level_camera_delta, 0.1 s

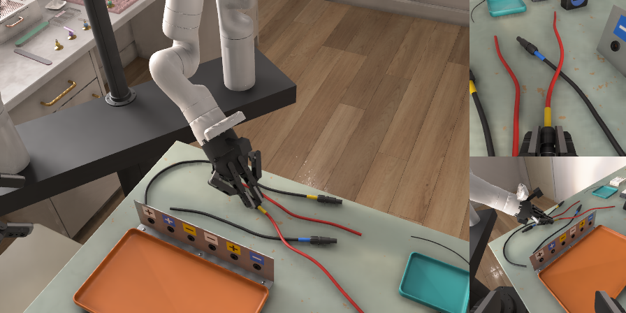R -361 544 464, 73 57 39, 38 14 -92, 85. L -8 745 638, 47 67 -57, -77 0 -63, 14. Camera 773, -4 70 71, 100 6 0

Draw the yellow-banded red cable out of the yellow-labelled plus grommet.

L500500500500500500514
